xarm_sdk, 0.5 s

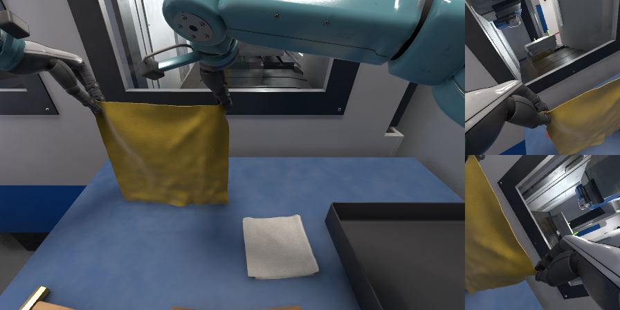R 616 15 299, 20 -24 -95, 97 17 16, 0, tips 10 41 124, 21 44 124, 7 54 128. L 616 273 295, 8 -34 -94, -100 0 -8, 0, tips 15 -43 125, 21 -52 126, 5 -50 124. Base. Head 0 36. Camera 203 0 469, 81 0 -58, 0 -100 0
right.set_servo_cartesian([615.7, 15.2, 299.2, 170.2, 15.5, 97.1])
right.set_gripper_position(0)
right.move_thumb(9.8, 40.5, 124.1)
right.move_index(20.7, 44.3, 123.5)
right.move_middle(7.0, 53.7, 128.0)
left.set_servo_cartesian([616.1, 272.8, 295.4, -175.1, -19.8, -91.5])
left.set_gripper_position(0)
left.move_thumb(14.6, -42.5, 124.7)
left.move_index(21.5, -52.4, 126.1)
left.move_middle(5.3, -49.6, 124.5)
base.move(0.0, 0.0, 0.0)
head.move(-0.1, 35.6)

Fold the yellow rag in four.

right.set_servo_cartesian([571.7, 14.7, 268.1, 175.8, 14.7, 98.8])
right.move_thumb(19.0, 71.3, 109.4)
right.move_index(18.3, 28.7, 114.8)
right.move_middle(4.8, 37.7, 119.8)
left.set_servo_cartesian([571.4, 273.0, 269.6, -180.3, -18.5, -89.6])
left.set_gripper_position(4)
left.move_thumb(19.0, -73.8, 109.3)
left.move_index(18.5, -31.2, 115.9)
left.move_middle(4.8, -40.8, 119.3)
base.move(-0.1, 0.0, 0.0)
